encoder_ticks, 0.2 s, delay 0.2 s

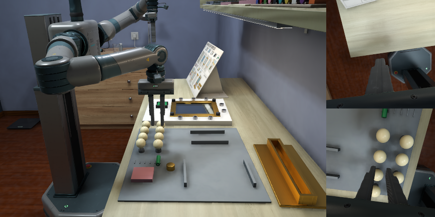R joints 77 77 -75 118 89 -93 -49, 474 -449 88, 0 1 -100, -100 0 0, 25. L joints 120 66 -86 128 -61 106 -114, 402 338 301, 0 0 -100, 0 -100 0, 0. Torso joints 634. Base. Camera 557 -1406 512, -6 93 -36, 100 5 -3
2924,2921,1196,3396,3061,987,1496,25,3410,2804,1068,3503,1356,3255,754,0,634,0,0,2048

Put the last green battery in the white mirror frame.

2902,2990,1210,3243,3057,1005,1274,25,3410,2804,1068,3503,1356,3256,754,0,634,0,0,2048
